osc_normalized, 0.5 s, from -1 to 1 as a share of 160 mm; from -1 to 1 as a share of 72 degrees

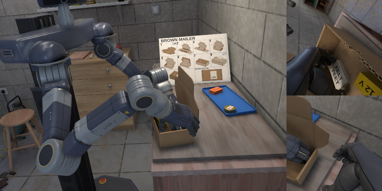R 504 -222 981, -19 39 -90, 91 41 -2, 72, tips 15 4 124, 21 91 125, 4 90 125, -12 91 122, -27 92 108. L 485 -49 860, 39 12 -91, -24 97 2, 72, tips 15 -3 124, 21 -90 125, 4 -90 125, -12 -90 122, -27 -89 109. Base. Camera 616 -858 1390, -29 87 -41, 96 28 -9

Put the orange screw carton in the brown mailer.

[0.000, 0.000, 0.000, 0.000, 0.000, 0.000, -0.51, 0.000, 0.000, 0.000, 0.000, 0.000, 0.000, 0.000, 0.000, 0.000, 0.000, 0.000, 0.000, 0.000, 0.000, 0.000, -0.005, 0.006, 0.133, 0.000, 0.000, 0.000, -0.50, 0.000, 0.000, 0.000, 0.000, 0.000, 0.000, 0.000, 0.000, 0.000, 0.000, 0.000, 0.000, 0.000, 0.000, 0.000, 0.000, 0.000, 0.000]
